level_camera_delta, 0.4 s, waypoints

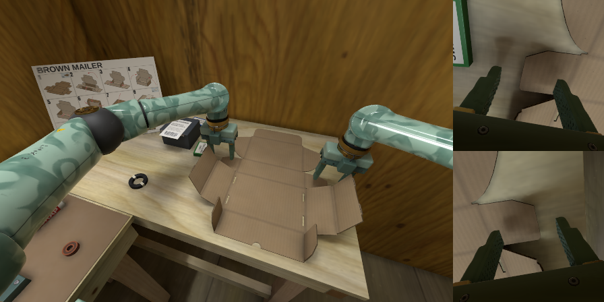R 316 441 355, -6 100 3, 95 7 -32, 64. L -16 442 465, 7 100 -3, 95 -8 -32, 64. Base. Head 16 42. Camera 479, 0 68 74, 100 0 0

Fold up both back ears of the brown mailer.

R495513502501500500500 L506513499501500500500 B500500500
